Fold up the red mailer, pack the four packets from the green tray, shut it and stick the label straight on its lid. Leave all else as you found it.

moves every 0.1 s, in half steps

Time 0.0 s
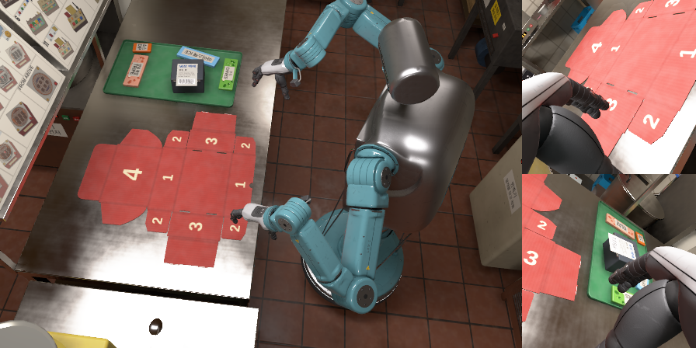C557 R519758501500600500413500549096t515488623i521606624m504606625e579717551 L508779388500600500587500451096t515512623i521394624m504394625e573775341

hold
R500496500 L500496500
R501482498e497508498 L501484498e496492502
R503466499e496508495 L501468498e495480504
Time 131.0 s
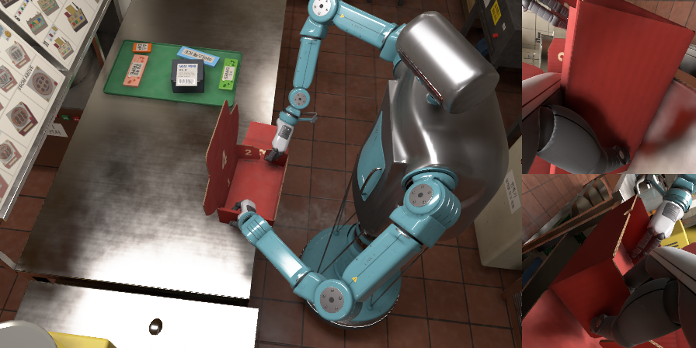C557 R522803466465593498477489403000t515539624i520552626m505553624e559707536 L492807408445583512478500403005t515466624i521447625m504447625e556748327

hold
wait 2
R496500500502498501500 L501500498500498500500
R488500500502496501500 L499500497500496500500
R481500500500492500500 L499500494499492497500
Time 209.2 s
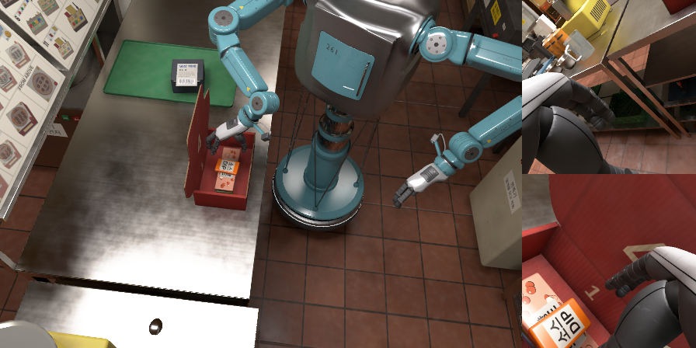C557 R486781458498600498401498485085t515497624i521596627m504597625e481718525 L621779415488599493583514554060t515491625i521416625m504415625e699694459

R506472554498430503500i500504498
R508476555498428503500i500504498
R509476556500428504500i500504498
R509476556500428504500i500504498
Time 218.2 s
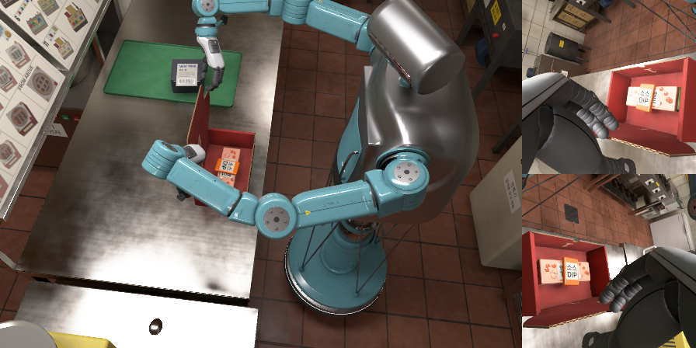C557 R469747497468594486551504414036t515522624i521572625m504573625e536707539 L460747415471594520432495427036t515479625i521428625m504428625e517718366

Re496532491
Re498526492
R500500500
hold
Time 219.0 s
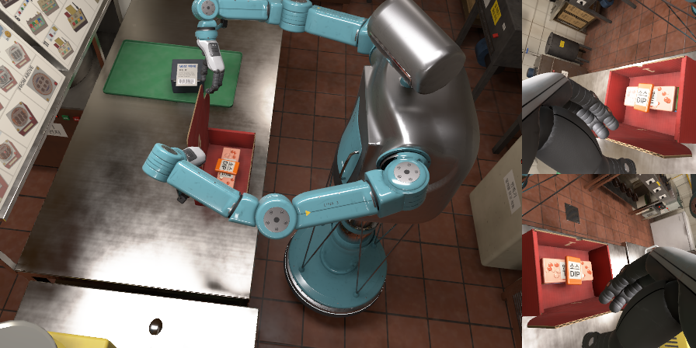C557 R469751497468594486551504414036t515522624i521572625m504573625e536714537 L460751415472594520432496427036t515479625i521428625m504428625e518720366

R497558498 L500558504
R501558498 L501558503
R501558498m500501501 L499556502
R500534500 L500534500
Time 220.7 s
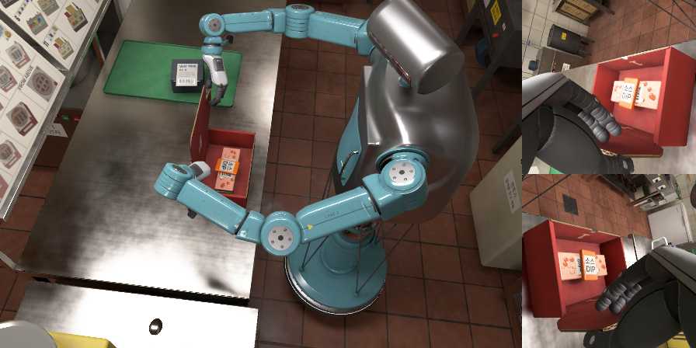C557 R472765497465593486544503410027t515524624i521560626m504571625e542724544 L464765414469593521438497422026t514476625i521437625m503432625e523732359

R537502486484532506500i500495500 L536502506517468504500i500504500e546544432
R532504483482536505500i500494500e558518554 L536502511518464502500i500504500
R530504479483538504500i500494500 L535504515517462499500i500505500
R528504475485538502500 L533504519517462496500i500505500
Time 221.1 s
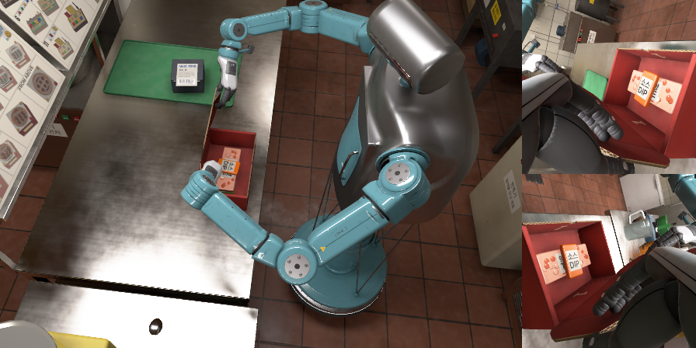C557 R479765494458590487519495402027t514521624i521554626m504571625e554728555 L471765416462590523460506409025t514477625i521442625m504432625e533740346

R527506472484536499500t501508499i500497498m500499500 L532506520515462495500i500505500
R524508470487534499500t502515497i499495496m500497499 L530508524512466496500i500505500
R525510468488530500500t502519496i499493496m500495499 L530510524511470498500t501495499i500501499m500501499
R522512469493524503500i499495498 L527512524506476502500t502488498i500504498m500503499
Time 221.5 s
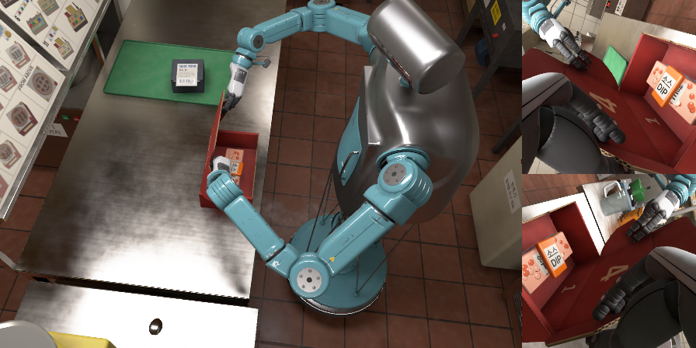C557 R484767488455588489494485401015t514528623i520548622m504569624e561730560 L477767420459589521484516402023t513478625i521448625m505432625e540745341

R522514469497518505500t502512497i500496499m500497499 L528514527504482505500t503482496i500506497m500505499
R521518471502512508500t502510498m500497500 L528518527502488508500t503480495i500507497m500505499
R522522473504508509500i500496499 L527522522500492512500i500506498m500504499
R521528482506506513500i500494498m500498500 L526526514498494515500t502488497i499504499m500503499
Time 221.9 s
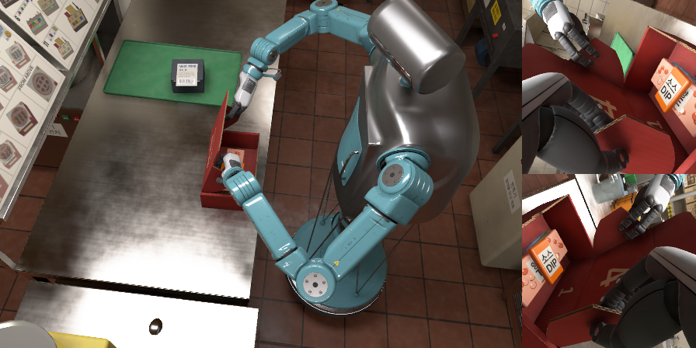C557 R488769482449586494485484402007t514534622i521547623m504565624e564732561 L482770425451586518494517402006t514466623i521453623m505438624e545750339

R521534490505504518500t502508498i499493498m500497500 L526530507498496518500i499504499
R520536494506502520500t502509498i499493498 L525534502498498518500i499506498m500502500
R522540495505500518500 L525538502498500518500t504489497i500507497m500502500
R524544496505500518500t507510498 L523540501499500521500i500508497m500502500
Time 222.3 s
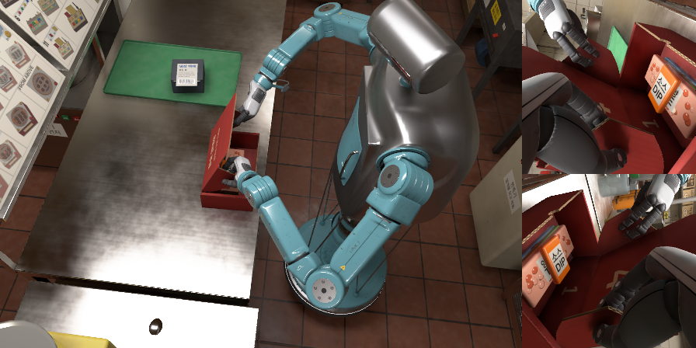C557 R492775481437578498485485402005t510533623i520544623m504562624e569737562 L487775426440578516494515401005t512466623i520453624m505440624e552754337

R524544496506502520500 L523544498499498523500t505488497m500502500
R515542498507504523500t507512497i499492497m500498500 L518544497499498523500i499508497
R512542500506502525500i499490495 L514544500499498523500i499509496
R510542499506502525500i499489495m500497499 L510544499498498525500m500501500
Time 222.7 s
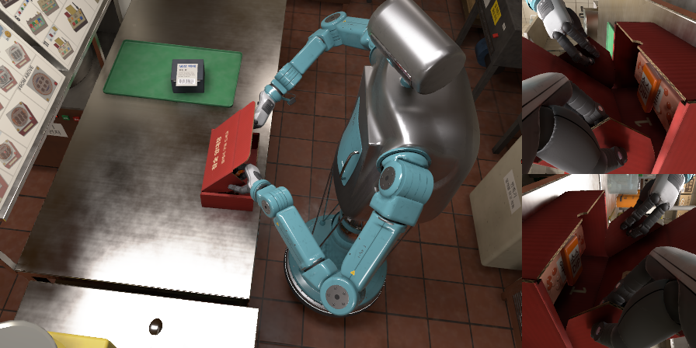C557 R497782480426567501486486402004t512534623i519546624m504561624e578746561 L491782425427567515493515401003t513465623i521452624m505442623e562759335

R509540501507502523500 L510544499499498523500
R504526500505502515500t506510498i500491496m500499500 L504532500498498515500
R502512501t505512497i496489495
hold
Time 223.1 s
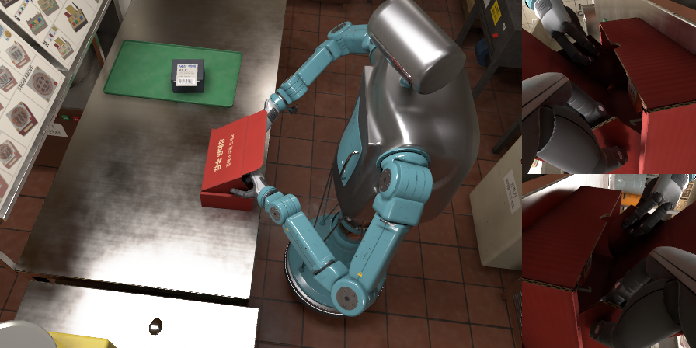C557 R498787480419558503487487402003t514534623i521546624m504559624e584752558 L493787425420558514492514401003t514465623i522452624m505443623e569763336

Rt504511497i499489495m500499500
Rt504509498 Lt505489497i497510496
Rt502505499i497495498m500500501 Lt502494499i498505498
Rt501501500i503500500m500501500 Lt500501500i501500500
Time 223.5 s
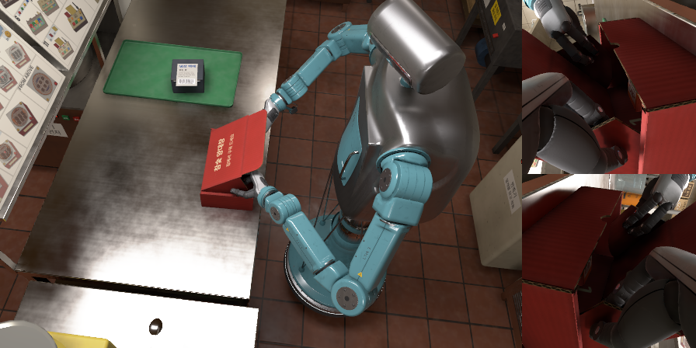C557 R498787480419558503487487402004t513533624i520545624m504559624e584752558 L493787425420558514492514401003t513465623i520452625m505443623e569763337

Rt501500500i503501501m500502500 Li502499500m500499500
Rt501499500i502502501m500502500 Lt501501500i501498500m500498500
Rt501499499i501503501m500503500 Lt501501500i501497500m500497500
Rt501498500i501503501m500504500 Lt501502500i501496500m500496500
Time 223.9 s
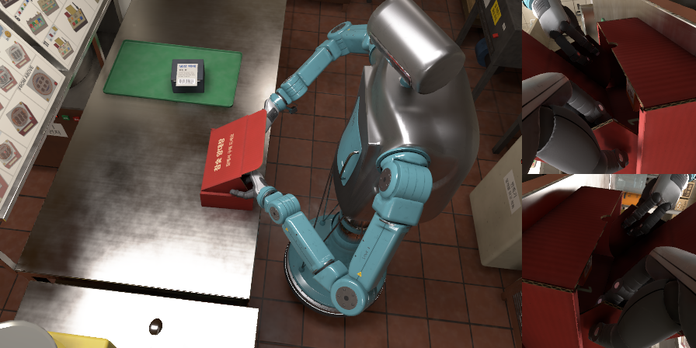C557 R498787480419558504487487402008t513532624i523548625m504561624e584752558 L492787425420558514493514401007t513468623i522451624m505441623e569763337

Rt501491500i501513502m500509501 Lt501508500i501486501m500492501
Rt502490500i500518501 Lt502509500i500484501
Rt501493500i499518500m500505501 Lt503509501
Rt501499500i498513499m500500501 Lt501503501i498493500m500498501
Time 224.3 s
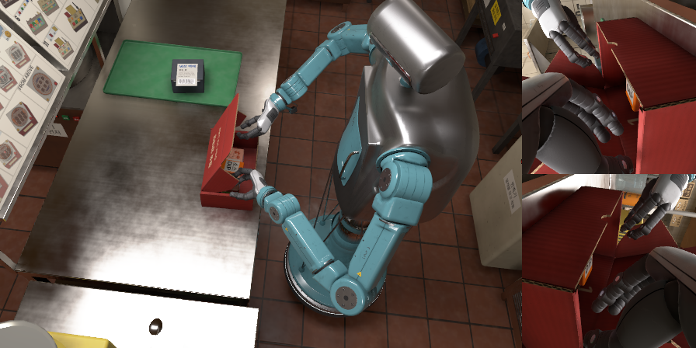C557 R498787480419558504487487402027t515523624i523561627m504569625e584752558 L492787425420558514492513401027t515477624i523436625m505434624e569763337

Rt500503501i498506499 Lt500498501
Rm500498500 Lt500495500
Lt500496500
hold
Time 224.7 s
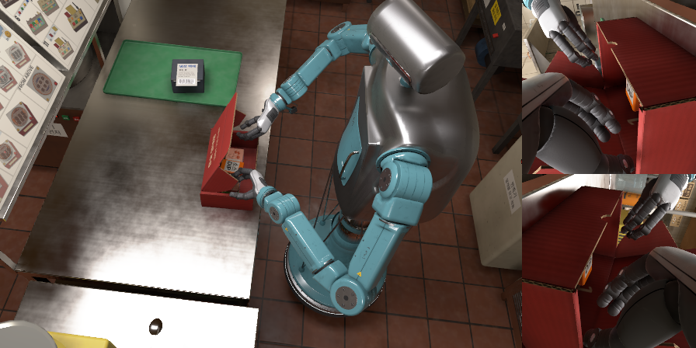C557 R498787480419558504487487402027t515525625i521567626m504568625e584752558 L492787425420558514492513401026t515474624i521433625m505433625e569763337

hold
hold
R512494500499500497500 L512494496499500497500
R533484500498498492500 L536484492500498493500
R549476501498496489500 L554476489500498488500
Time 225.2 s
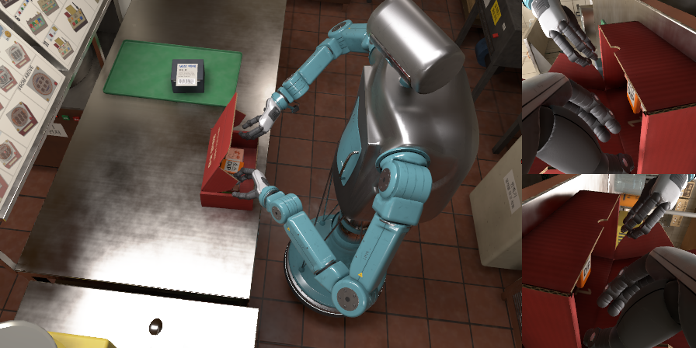C557 R501786480420560503487487402026t515526625i521567626m504567625e585751560 L495786425421560514493513401026t515474625i521433625m505433625e571763335

R554474501500496488500 L561474489499496487500
R554478501499498483500 L560476488499496483500
R556480502497498475500 L561480487499496476500
R551480516495502463500 L552480474499496464500
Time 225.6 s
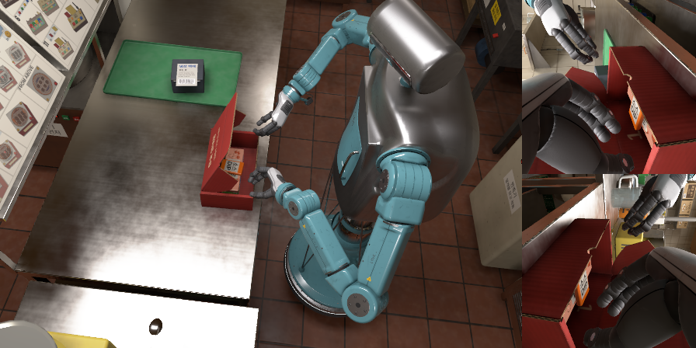C557 R513781481429570500487488402026t515526625i521567626m504567625e587743565 L509781422429570511498513401026t515474625i521433625m505433625e575761331

R541480536492506452500 L537482457501494451500
R522480559489510446500e495408537 L511480438501490443500e469442456
R500474578489512446500 L487474423502488444500
R486470581490514453500 L476470423503488454500
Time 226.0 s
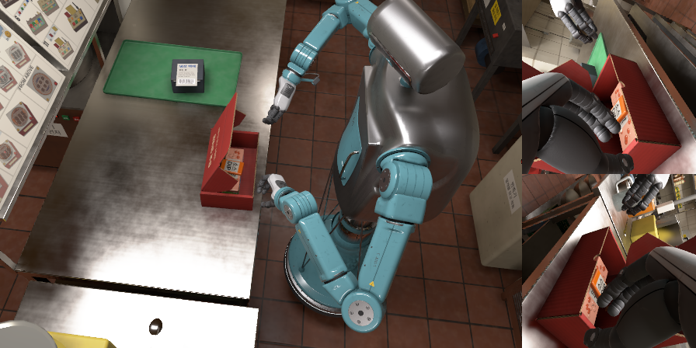C557 R519778492458591499477488403026t515526625i521567626m504567625e587726572 L514778410459591508509513401026t515474625i521433625m505433625e570749322

R489478550493508474500 L482478450503492473500
R496490517496504491500
hold
hold
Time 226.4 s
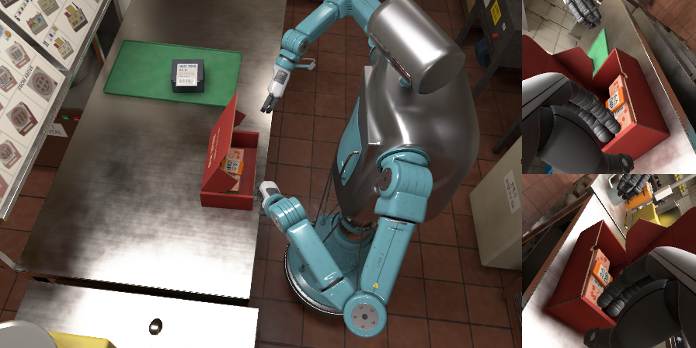C557 R518775498469595497471488405026t515526625i521567626m504567625e588722574 L512775403470595508514513402026t515474625i521433625m505433625e569743319

hold
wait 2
R501502498
hold
R501500498
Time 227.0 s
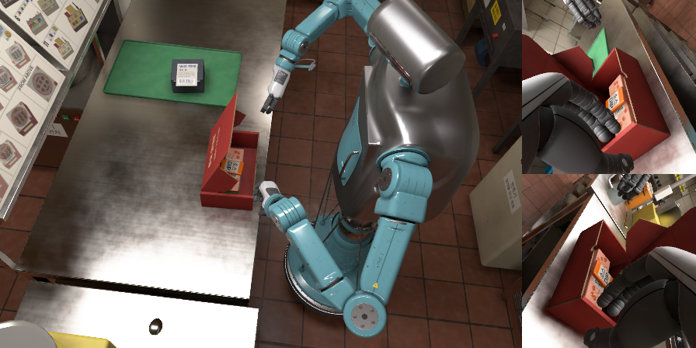C557 R519775498469595497471488405026t515526625i521567626m504567625e588722573 L512775404470595508514513402026t515474625i521433625m505433625e569744319

hold
hold
R492498502497500498500 L493500500502498497500t500501500i500499500
R456490505482504491500t500495500i500506500m500505500 L456490503517494487500t500506500i500493500m500494500
R415480510463508484500t500490500i500511500m500511500 L415480507533490478500t500512500i500488500m500488500
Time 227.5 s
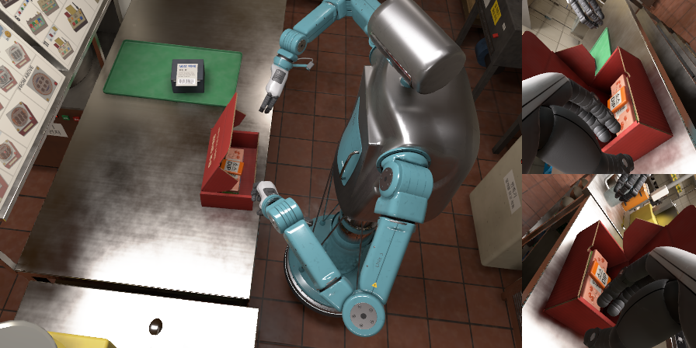C557 R515774498472596493470484406028t515525625i521568626m504568625e586723573 L509774404473596512516517403028t515475625i521432625m505432625e567744320

R392476509454510480500t500486500i500514500m500514500 L392474509542488475500t500514500i500486500m500486500
R389472510451512480500 L392474509544488471500
R394472511451512480500i500506500 L393474508543488473500
R399476509452512482500m500502500 L398478511542488475500
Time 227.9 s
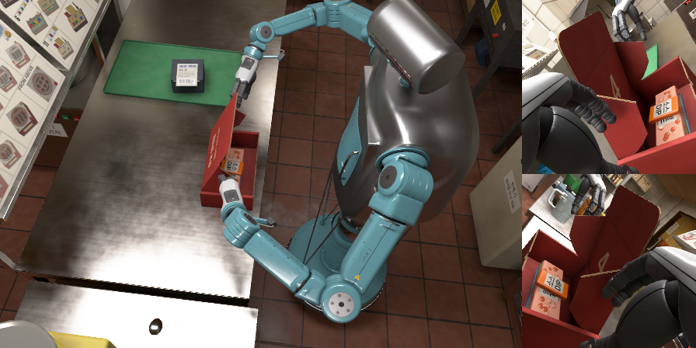C557 R493768499484591462459459419054t515512625i521581626m504582625e573732566 L487768407490591540530541414055t515488625i521418625m504418625e555751331

R418484491460510484500 L421486523537490479500
R444494472467508488500 L450494537530492483500
R476502449478506493500e477522473 L484502554520494491500
R499506435485504498500e491518485 L509506565514494497500
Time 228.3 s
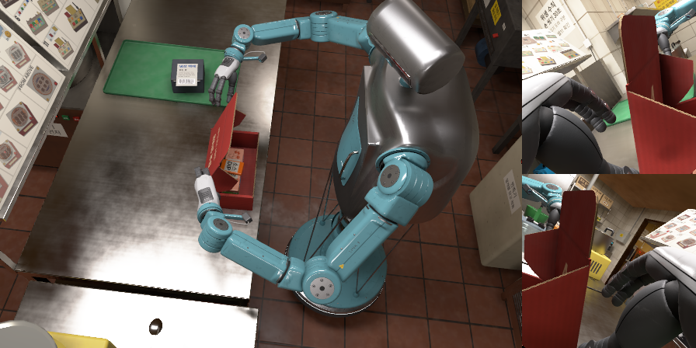C557 R481766493490580441450444433056t515511625i521582626m504582625e563740557 L475766415499580560540555427056t515489625i521418625m504418625e548755343

R508506439490504501500 L516508560510496499500
R508506450 L515508547
R506506461499502502500 L511506538502498501500
R508504469501502503500 L512504529499498502500
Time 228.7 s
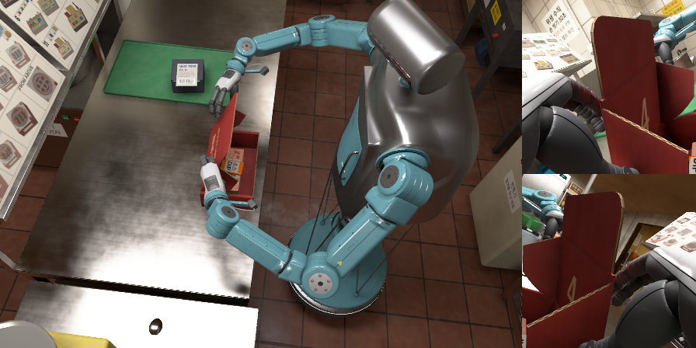C557 R482767482488577438449441437056t515511625i521582626m504582625e563742555 L478768426497577563542558430056t515489625i521418625m504418625e549759346

R512506481502504504500 L515504517498496503500
R517506492506504506500 L519506507496494507500
R525508494509506508500t501503500 L525508502494494510500t502497500
R533512493512508510500t502504499 L532512502490492512500
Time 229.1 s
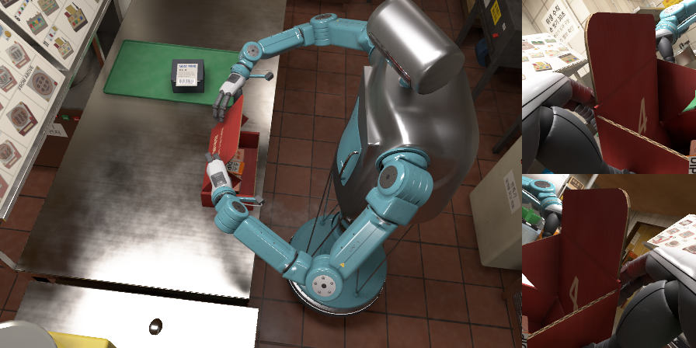C557 R485769479483579441450442436058t513509625i521582626m504582625e566742557 L482769428492579560542558430058t513491624i521418625m504418625e552760344

R537514490519508512500t503504499 L537514502483492515500t503497500
R537514490519506512500t503504499 L537514505483494515500t504496500
R523508493511504509500t503504500 L524510503489496510500
Rt504504500
